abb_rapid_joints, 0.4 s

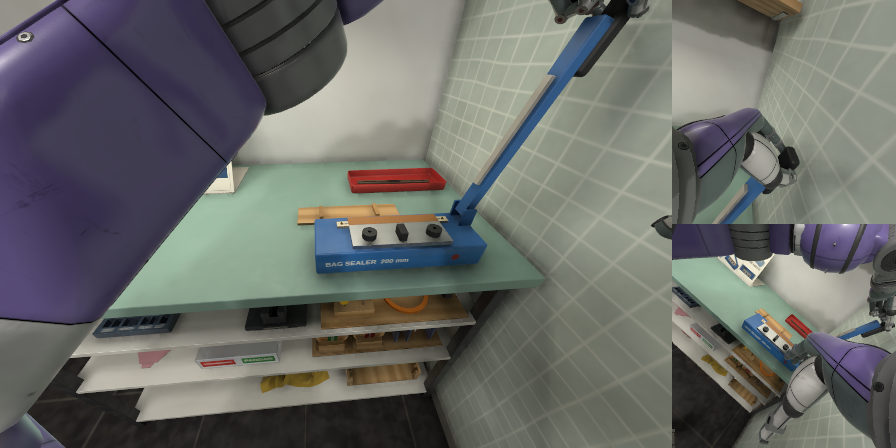R joints 64 145 13 132 -20 49 173, 338 -151 261, 0 -1 -100, 80 60 -1, 96, tips 15 -12 123, 21 106 124, 4 106 125, -13 107 122. L joints 156 -3 -79 46 71 -64 102, 705 -150 382, 36 -71 -60, -89 -45 0, 16, tips 15 -26 125, 15 -69 126, 7 -44 74, -10 -40 66. Torso joints 240. Base. Head 22 37. Camera 214 33 335, 74 30 -61, 37 -93 0
T_ROB_R: MoveAbsJ [63.5,145.0,13.1,131.6,-19.7,48.8,172.8], vmax, fine, tool0;
T_ROB_R: g_MoveTo 96.0;
T_ROB_R: Set_thumb [15.0,-12.0,123.1];
T_ROB_R: Set_index [21.1,105.7,124.2];
T_ROB_R: Set_middle [4.0,106.3,125.3];
T_ROB_R: Set_ring [-12.5,106.7,121.6];
T_ROB_L: MoveAbsJ [155.6,-3.2,-79.5,46.4,71.1,-63.7,101.7], vmax, fine, tool0;
T_ROB_L: g_MoveTo 16.1;
T_ROB_L: Set_thumb [14.6,-25.6,125.1];
T_ROB_L: Set_index [14.7,-69.4,126.2];
T_ROB_L: Set_middle [6.6,-44.0,74.1];
T_ROB_L: Set_ring [-10.3,-40.5,65.5];
Set_torso [240.3];
Set_base [0.0,0.0,0.0];
Set_head [21.8,37.3];

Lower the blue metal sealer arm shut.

T_ROB_R: MoveAbsJ [63.6,145.0,13.1,131.6,-19.6,48.8,172.9], vmax, fine, tool0;
T_ROB_R: Set_thumb [14.9,-12.0,123.1];
T_ROB_L: MoveAbsJ [156.4,2.9,-78.6,54.7,71.4,-67.5,102.6], vmax, fine, tool0;
T_ROB_L: g_MoveTo 0.4;
T_ROB_L: Set_thumb [15.7,-33.6,122.0];
T_ROB_L: Set_index [16.9,-56.5,122.9];
T_ROB_L: Set_middle [6.6,-44.0,69.8];
T_ROB_L: Set_ring [-10.3,-40.5,61.7];
Set_base [0.0,-0.1,0.0];
